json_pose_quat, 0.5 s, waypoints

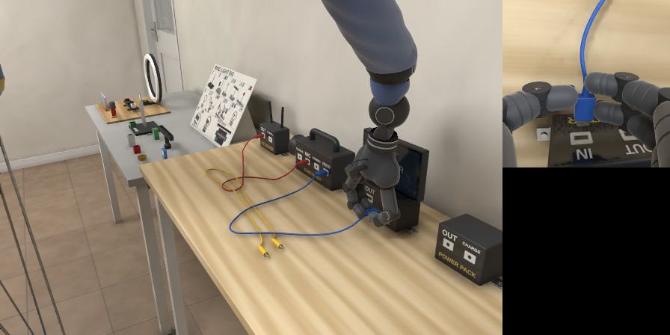R 531 -796 45, 9 14 -99, 56 81 17, 10, tips 0 -19 159, 15 8 161, -15 18 161. Base. Camera -352 -1015 558, 79 46 -40, 48 -87 -5
{"arm": {"position": [0.531, -0.796, 0.045], "rotation": [0.023, 0.297, 0.951, 0.080], "gripper": 0.010, "thumb": [0.000, -0.019, 0.159], "index": [0.015, 0.008, 0.161], "middle": [-0.015, 0.018, 0.161]}, "base": [0.000, 0.000, 0.000]}

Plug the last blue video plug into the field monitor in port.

{"arm": {"position": [0.538, -0.802, 0.045], "rotation": [0.028, 0.297, 0.951, 0.078], "gripper": 0.000, "thumb": [0.000, -0.014, 0.156], "index": [0.015, 0.001, 0.157], "middle": [-0.015, 0.013, 0.158]}, "base": [0.000, 0.000, 0.001]}
